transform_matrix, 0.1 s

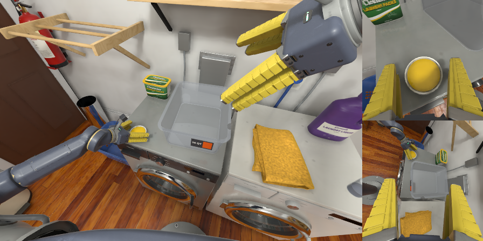R 373 -76 485, 45 52 -72, 89 -24 38, 110. L 550 280 32, 69 -44 -58, -54 -84 0, 110. Camera 99 8 634, 67 7 -74, 10 -100 0
right matrix: -0.022 0.891 0.453 0.373 0.818 -0.245 0.520 -0.076 0.575 0.382 -0.724 0.485; gripper: 0.110
left matrix: 0.486 -0.540 0.687 0.550 -0.313 -0.842 -0.440 0.280 0.816 -0.001 -0.578 0.032; gripper: 0.110

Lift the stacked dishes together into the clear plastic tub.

left matrix: 0.504 -0.532 0.680 0.550 -0.318 -0.847 -0.427 0.280 0.803 -0.001 -0.596 0.031
